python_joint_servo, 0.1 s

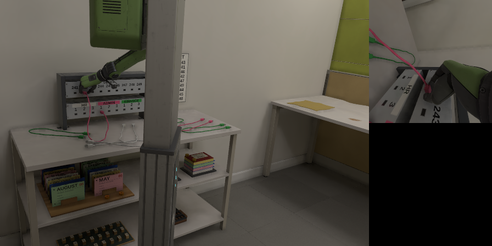R joints -29 62 77 7 5, 404 -586 963, 47 -56 -68, 79 61 4, 13, tips 16 27 125, 15 66 126, 7 44 69, -10 40 62. Torso joints 883. Base. Camera -255 1064 1352, 6 -95 -30, -99 -8 7
arm.servo_j([-0.499, 1.074, 1.349, 0.130, 0.091])
arm.gripper.move(0.013)
arm.move_thumb(0.016, 0.027, 0.125)
arm.move_index(0.015, 0.066, 0.126)
arm.move_middle(0.007, 0.044, 0.069)
arm.move_ring(-0.010, 0.040, 0.062)
torso.move(0.883)
base.move(0.000, 0.000, 0.000)

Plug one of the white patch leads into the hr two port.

arm.servo_j([-0.541, 1.122, 1.388, 0.105, 0.143])
arm.gripper.move(0.017)
arm.move_thumb(0.016, 0.025, 0.124)
arm.move_index(0.015, 0.069, 0.126)
arm.move_middle(0.006, 0.045, 0.072)
arm.move_ring(-0.010, 0.040, 0.066)
